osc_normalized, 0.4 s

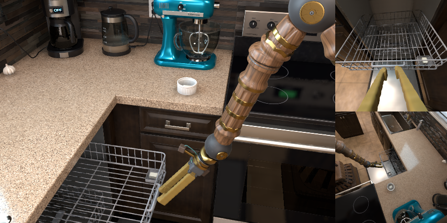R 191 860 673, -8 59 -80, 99 13 0, 31. Camera -734 638 1667, 82 18 -54, 22 -98 0

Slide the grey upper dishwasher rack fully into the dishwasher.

[-0.002, 0.610, -0.004, 0.109, 0.024, 0.010, 0.55]
